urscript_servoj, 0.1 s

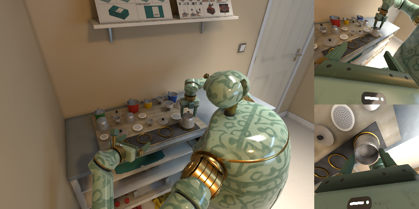R joints 110 70 -97 132 -121 109 -105, 374 -285 969, -1 0 -100, -74 -67 1, 71. L joints 37 78 -22 128 -57 55 -68, 401 181 1089, 16 -94 -32, -98 -17 2, 110. Torso joints 280. Base. Camera -4 592 1637, 49 -69 -53, -81 -58 0
servoj([1.9221, 1.2211, -1.7013, 2.3093, -2.1086, 1.9022, -1.8292]) # right
rq_move(90) # right
servoj([0.6380, 1.3662, -0.3789, 2.2360, -1.0010, 0.9656, -1.1945]) # left
rq_move(0) # left
set_torso([0.280])
set_base([0.000, 0.000, 0.0000])

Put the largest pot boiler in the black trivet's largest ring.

servoj([1.9010, 1.2192, -1.7073, 2.3130, -2.1200, 1.8805, -1.8130]) # right
rq_move(113) # right
servoj([0.6362, 1.3668, -0.3781, 2.2357, -0.9991, 0.9653, -1.1969]) # left
